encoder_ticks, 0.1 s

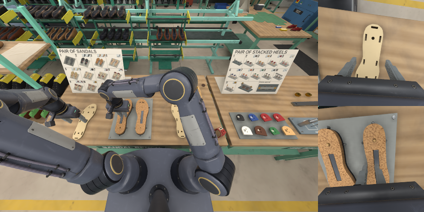R joints -47 61 16 73 -27 67 71, 356 218 61, 0 0 -100, 0 100 0, 19. L joints 21 11 -23 105 -13 51 -35, 319 483 58, 0 -1 -100, -3 100 -1, 76. Torso joints 505. Base. Head 0 56. Camera 43 3 627, 56 0 -83, 0 -100 0
1518,2737,2226,2881,1746,2812,2857,19,2292,2178,1787,3244,1904,2630,1652,76,505,0,0,2048,2048,2686

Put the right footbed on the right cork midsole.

1551,2663,2222,2987,1747,2779,2849,19,2292,2178,1787,3244,1903,2630,1652,76,505,0,0,2048,2048,2685
